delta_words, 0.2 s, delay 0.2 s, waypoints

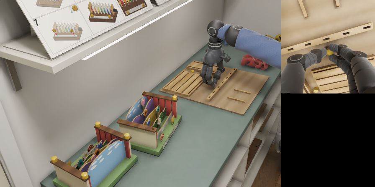R 294 731 1265, 0 100 0, -82 -1 -57, 3, tips 0 -14 176, 15 11 178, -15 12 178. Base. Camera 1595, -4 52 85, 100 7 0

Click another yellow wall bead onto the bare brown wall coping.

R left 40 up 30 near 70 tipaway 1 ccw 4 tipleft 1 close 3t500511495i500493498m500491497 B500500500
